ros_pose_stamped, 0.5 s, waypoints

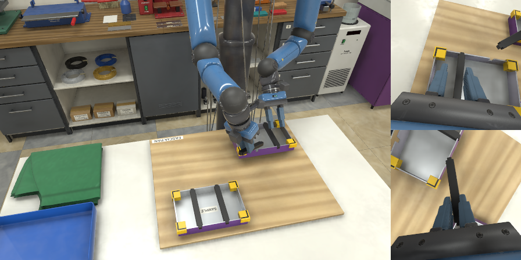R 568 -60 162, -11 29 -95, 69 71 13, 17. L 414 85 115, 70 11 -71, 15 -99 -1, 34. Base. Camera 1213 -245 840, -74 2 -68, 4 100 -2
right_pose: {position: {x: 0.5680, y: -0.0605, z: 0.1618}, orientation: {x: -0.364, y: -0.918, z: -0.116, w: 0.107}}
right_gripper: {position: 0.0167}
left_pose: {position: {x: 0.4138, y: 0.0849, z: 0.1149}, orientation: {x: -0.922, y: -0.068, z: -0.380, w: 0.032}}
left_gripper: {position: 0.0337}
base: {forward: 0.0000, left: 0.0000, turn_left: 0.000}

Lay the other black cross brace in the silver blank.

right_pose: {position: {x: 0.5102, y: -0.0702, z: 0.1916}, orientation: {x: -0.216, y: -0.973, z: -0.084, w: 0.016}}
right_gripper: {position: 0.0012}
left_pose: {position: {x: 0.3915, y: 0.1685, z: 0.1750}, orientation: {x: -0.921, y: -0.068, z: -0.381, w: 0.033}}
left_gripper: {position: 0.0608}
base: {forward: 0.0001, left: 0.0000, turn_left: 0.000}
